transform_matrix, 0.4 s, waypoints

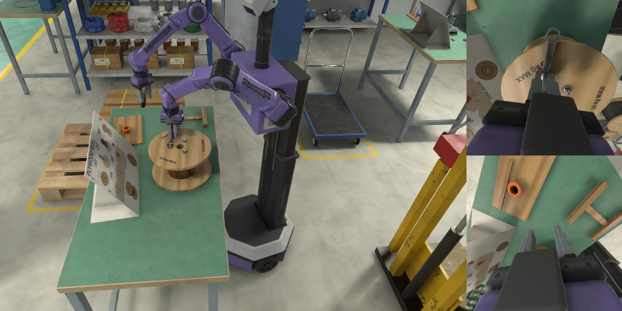R 529 -299 1078, 0 0 -100, -85 -53 0, 40. L 453 -29 1026, 0 0 -100, -87 48 0, 13. Base. Camera 677 1214 1981, -29 -70 -66, -93 36 3
right matrix: 0.526 -0.850 0.000 0.529 -0.850 -0.526 -0.001 -0.299 0.001 0.001 -1.000 1.078; gripper: 0.040
left matrix: -0.484 -0.875 -0.001 0.453 -0.875 0.484 -0.004 -0.029 0.004 -0.001 -1.000 1.026; gripper: 0.013
base: 0.000 0.000 0.000

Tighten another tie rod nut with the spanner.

right matrix: 0.526 -0.850 0.000 0.529 -0.850 -0.526 0.000 -0.300 0.000 0.000 -1.000 1.077
left matrix: -0.495 -0.869 -0.002 0.444 -0.869 0.495 -0.003 -0.045 0.004 0.000 -1.000 1.057; gripper: 0.000
